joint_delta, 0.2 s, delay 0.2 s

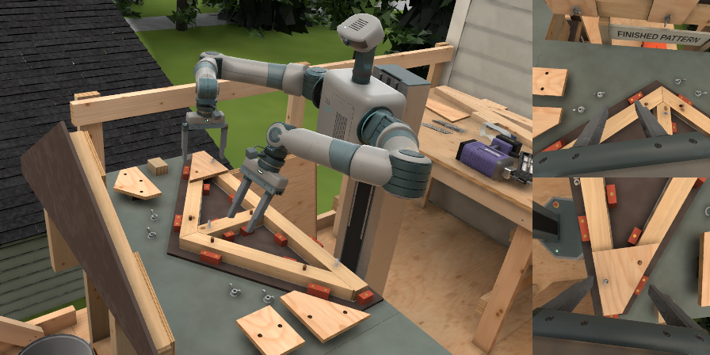R joints 88 47 -83 121 -90 95 -14, 521 -218 81, 2 0 -100, 100 -5 2, 127. L joints 115 58 -108 125 -102 78 92, 591 311 161, 42 6 -91, 38 -92 12, 62. Torso joints 676. Base. Camera 1085 1395 977, -40 -77 -49, -91 41 9

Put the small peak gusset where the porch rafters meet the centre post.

R522469513429400465461500 L494500497501493496503500 T505 B500500500
